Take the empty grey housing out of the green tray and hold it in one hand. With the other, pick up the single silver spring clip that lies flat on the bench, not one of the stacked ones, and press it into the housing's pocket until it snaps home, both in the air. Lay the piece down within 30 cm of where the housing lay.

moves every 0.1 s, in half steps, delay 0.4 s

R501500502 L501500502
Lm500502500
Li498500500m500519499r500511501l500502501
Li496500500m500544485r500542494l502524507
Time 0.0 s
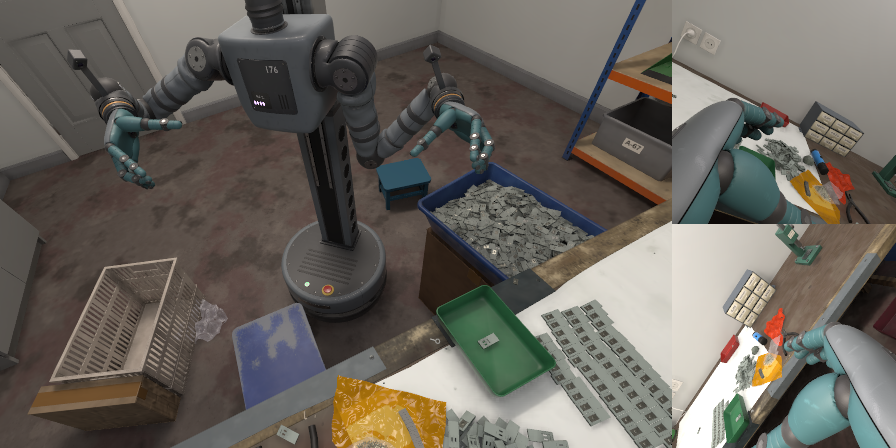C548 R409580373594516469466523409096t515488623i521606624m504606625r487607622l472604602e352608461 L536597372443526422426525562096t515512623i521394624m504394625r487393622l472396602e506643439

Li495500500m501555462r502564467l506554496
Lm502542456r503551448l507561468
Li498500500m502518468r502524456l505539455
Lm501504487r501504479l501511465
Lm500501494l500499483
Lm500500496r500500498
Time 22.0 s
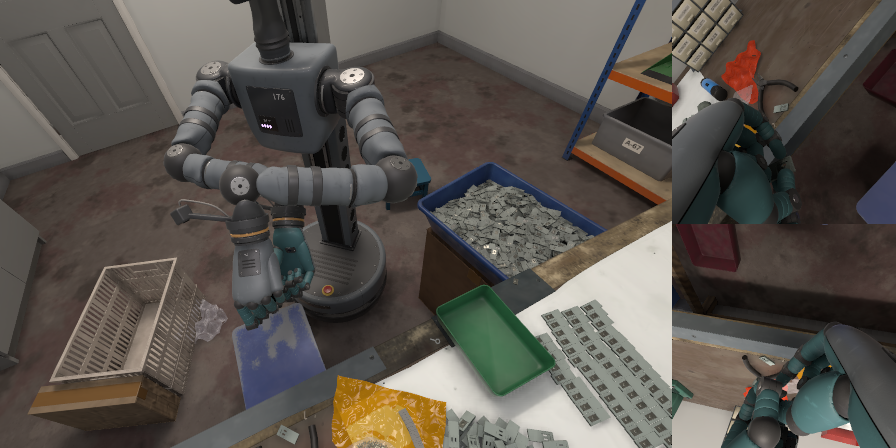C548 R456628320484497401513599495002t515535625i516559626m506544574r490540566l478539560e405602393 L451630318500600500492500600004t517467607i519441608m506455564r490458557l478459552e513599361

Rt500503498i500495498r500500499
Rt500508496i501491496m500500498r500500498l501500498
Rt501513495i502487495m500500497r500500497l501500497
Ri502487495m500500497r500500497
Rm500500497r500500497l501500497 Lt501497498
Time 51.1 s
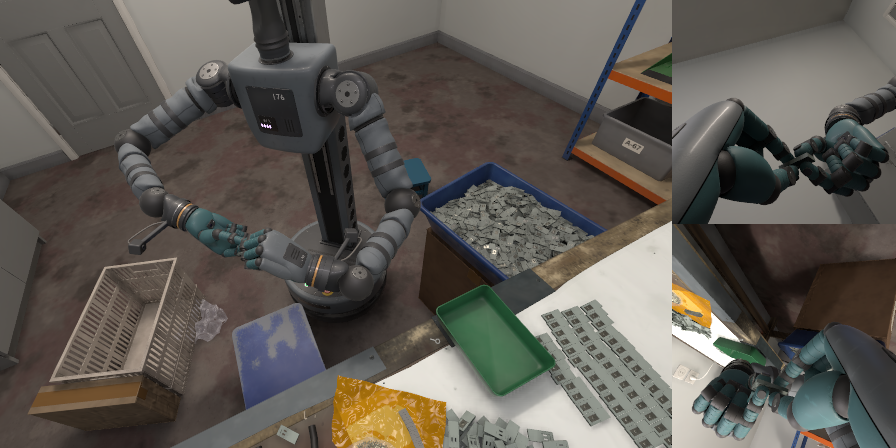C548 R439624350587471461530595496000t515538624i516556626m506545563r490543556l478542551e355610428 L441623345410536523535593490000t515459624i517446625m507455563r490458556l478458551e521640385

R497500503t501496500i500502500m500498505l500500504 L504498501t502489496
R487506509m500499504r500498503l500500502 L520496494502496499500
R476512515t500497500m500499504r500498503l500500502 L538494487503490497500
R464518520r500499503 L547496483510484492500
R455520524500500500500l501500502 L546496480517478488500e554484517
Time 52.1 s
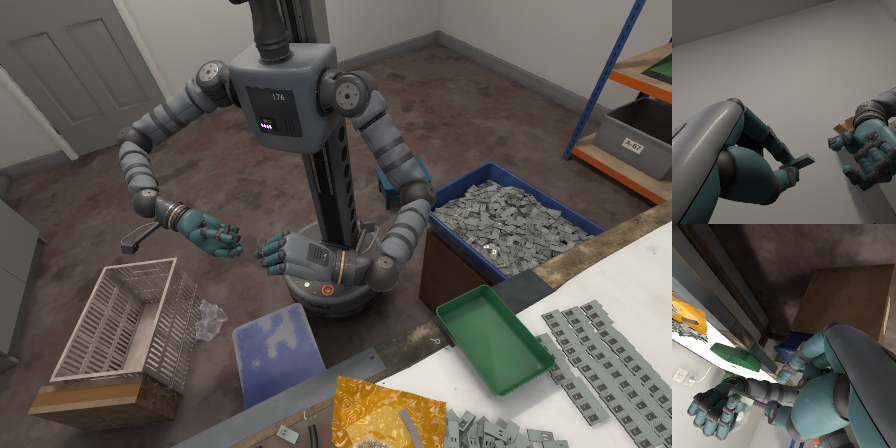C548 R429628355587471461530595496010t515529624i515565625m506543574r490539564l479539559e352612435 L451622340410541514542591505000t515460624i517447625m507455563r490457556l478458551e530638389

L540500481520474484500
L542500481520474484500
L542500479518474486500
L542502479516474485500e542442514
R500500502 L542502479516472483500e540434514
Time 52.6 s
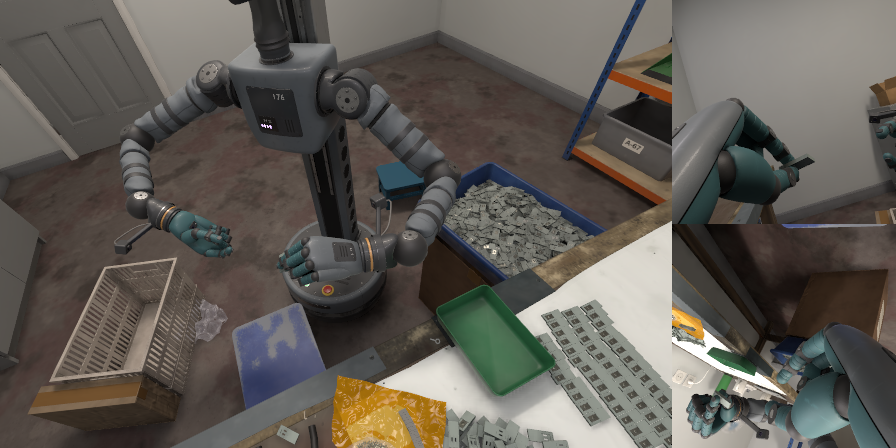C548 R423631357587471461530595496010t515529624i515565625m506543574r490540566l478539560e351614441 L463622334415552503550580534000t515460624i517447625m507455563r490457556l478458551e544631395

L542502477516472483500e534434512
L545502476514472485500
L547504476512470484500
L545506476510470484500
L545508476506470483500
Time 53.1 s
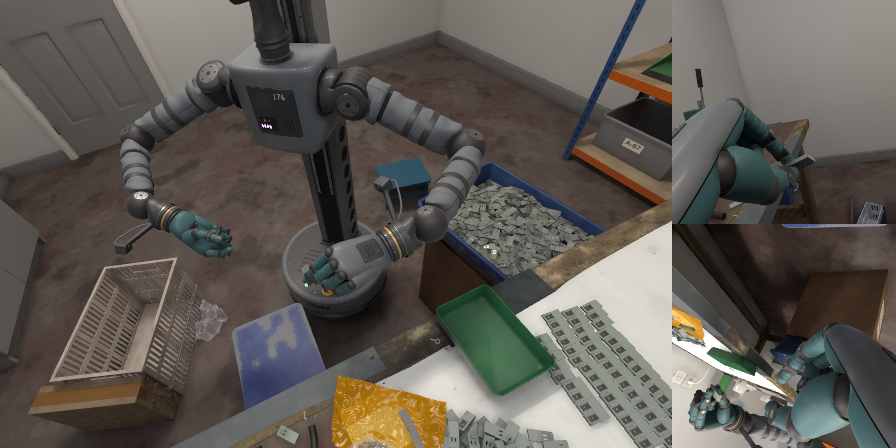C548 R423631357587471461530595496010t515529624i515565625m506543574r490540566l478539560e351614441 L475623327424564492548564560000t515460624i517447625m507455563r490457556l478458551e556616400

L547508476504468482500
L547508476502468482500
L545510474500468484500
L545512474498468483500
L545516474494468482500
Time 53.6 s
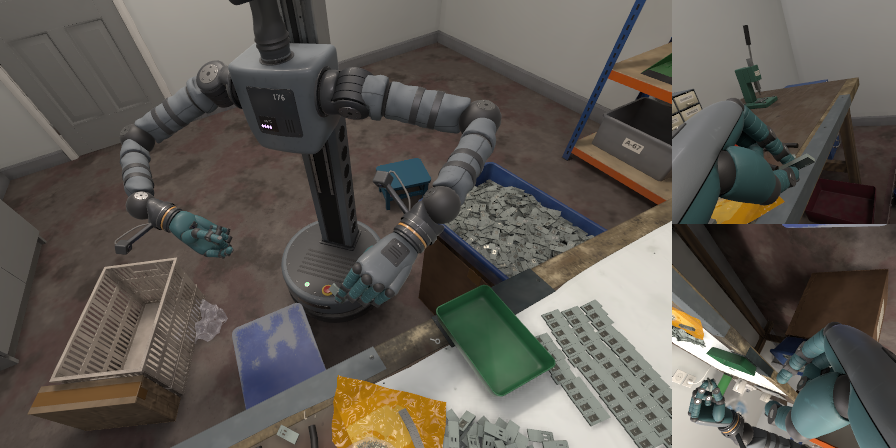C548 R423631357587471461530595496010t515529624i515565625m506543574r490540566l478539560e351614440 L489626319439576479537551578000t515460624i517447625m507455563r490457556l478458551e561603404

L545516476490468483500e499514504
L543518475487468485500e497526503
L542520477487468487500e494526499
L540522479485470486500e492532498
L538524480483470486500e488542497
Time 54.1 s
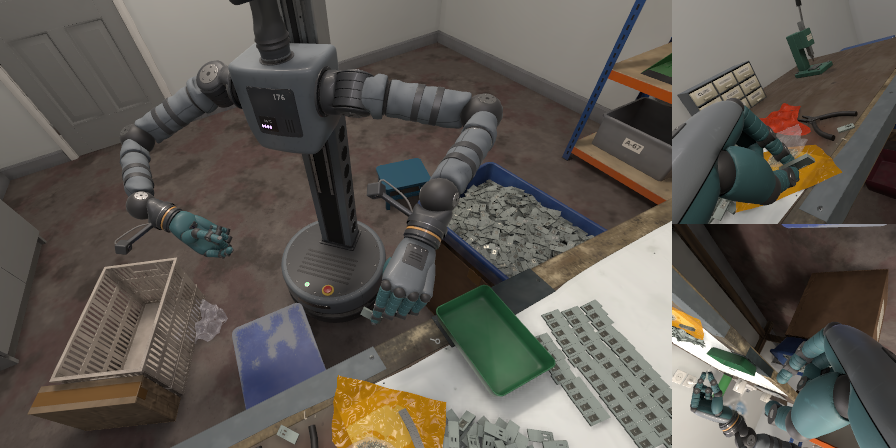C548 R423631357587471461530595496010t515529624i515565625m506543574r490540566l478539560e351614440 L502630311461584462520548585000t515460624i517447625m507455563r490457556l478458551e562601407

L536524480481470485500
L535528482479472487500
L533532483478472489500
L526538486482474489500
L522542487486478490500
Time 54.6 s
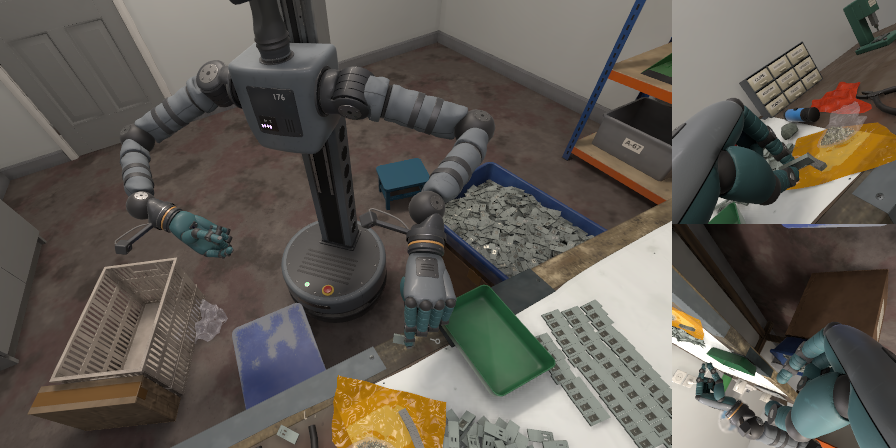C548 R423631357587471461530595496010t515529624i515565625m506543574r490540566l478539560e351614440 L514637304486581443503558581000t515460624i517447625m507455563r490457556l478458551e561610407

L517540490491486494500
L512534495t503489497
L508524500
L503518503
L501512502e499502498
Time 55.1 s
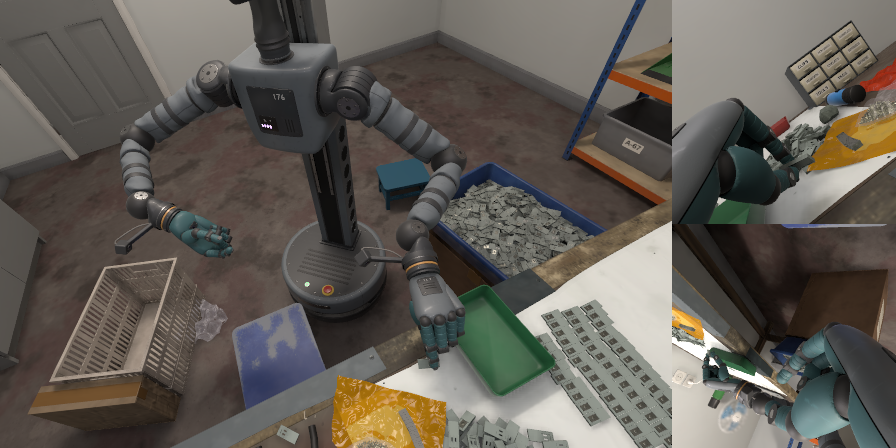C548 R423631357587471460530595496010t515529624i515565625m506543574r490540566l478539560e351614440 L523647299508571430491570571000t515460624i517447625m507455563r490457556l478458551e550632409

L500508502e499498496
L500504502e499500498
Le499502498
hold
hold
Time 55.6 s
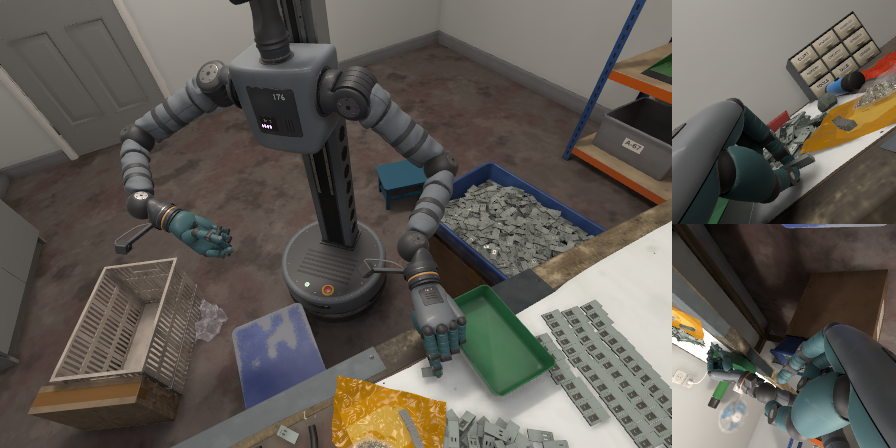C548 R423631357587471461530595496010t515529624i515565625m506543574r490540566l478539560e351614440 L524653298509571430491571570000t516460625i517447625m507455563r490457556l478458551e547637410

hold
L500498502t501495498i501505498
Lt500501500i500501500
L500496502i500499500
Lt500502500i500499500
Lt500502500i500498499
Lt500503500i499497500
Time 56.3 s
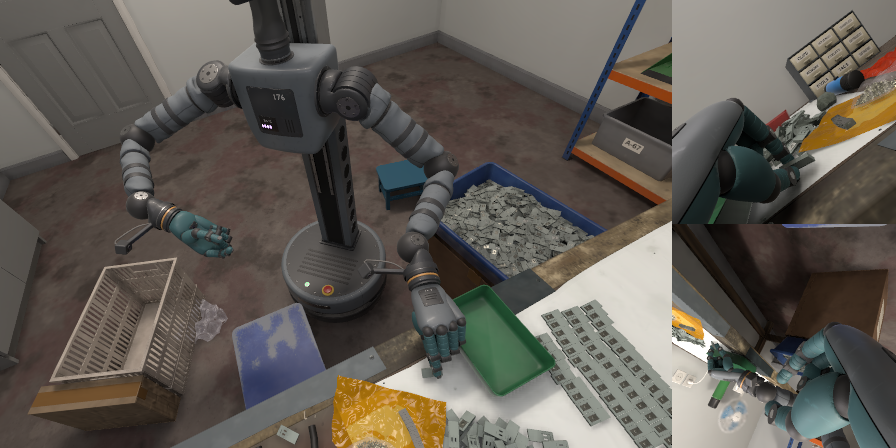C548 R423631357587471461530595496010t515529624i515565625m506543574r490540566l478539560e351614440 L524653298509571430491571570000t516460624i517446626m507455563r490457556l478458551e547637410

hold
Lt501503500i500499500
Lt500506500i500498500m500501503r500501502l500501502
L499496504t500507500m500502504r500501504l501503503
L499494506t499509500i499495500m500502505r500501503l501502505
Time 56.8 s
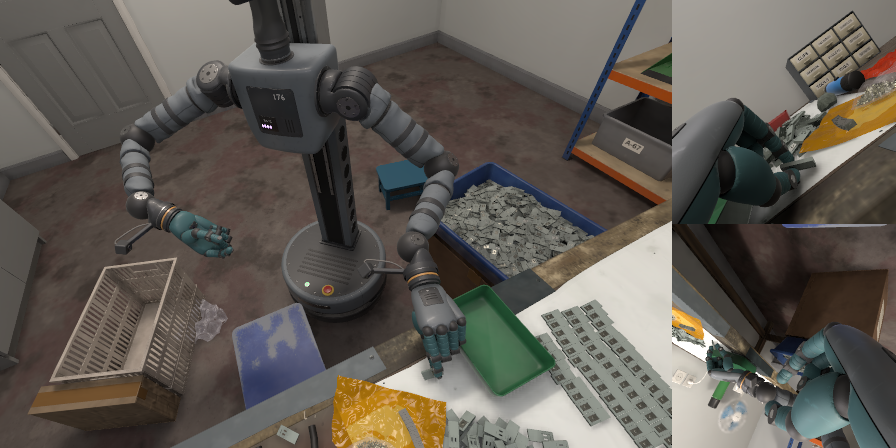C548 R423631357587471461530595496010t515529624i515565625m506543574r490540566l478539560e351614440 L524653298509571430491571570000t515462624i516443625m507455563r490457556l478458551e547636410

L500496508t499508501m500500507r500501506l500500504
L500496510t499510501i499495500l500500503
L497494512t500509501m499499504r500501505
L499494514t500511501i500495500m499500502r500500502l500500502
L498492516t500510501m500500502r500500502l501500502
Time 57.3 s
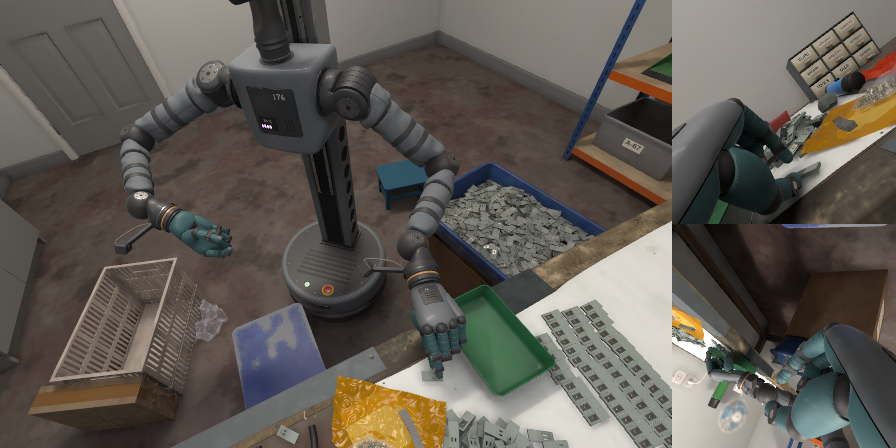C548 R423631357587471461530595496010t515529624i515565625m506543574r490540566l478539560e351614440 L524652299509571430491571570004t515468623i516439625m507457568r490459560l479461555e547636410

L498480518t500511500i500495500
L499458522t500509500m500500501
L498440524t500504500i500495500l500500501
L495438528t500498500
L495440528t500498500i500495500
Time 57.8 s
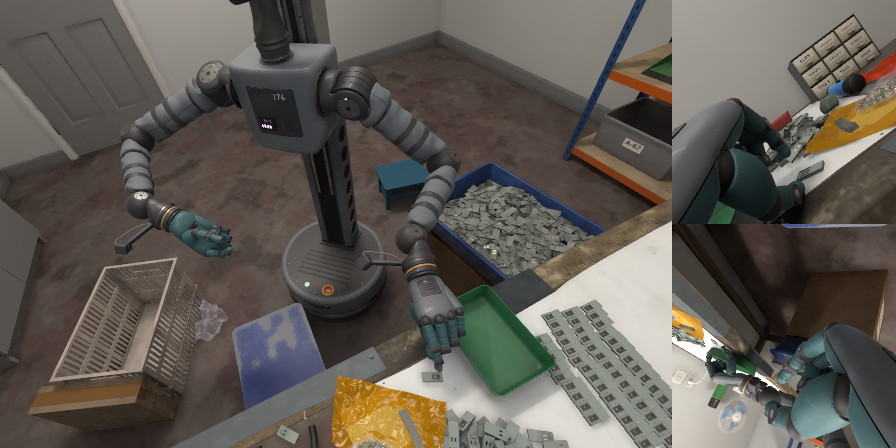C548 R423631357587471461530595496010t515529624i515565625m506543574r490540566l478539560e351614440 L524650302509571430491571570017t515477624i515433625m506456574r490460565l478461559e549635413

L497438528e522462501
L497452522
L497478512
hold
hold
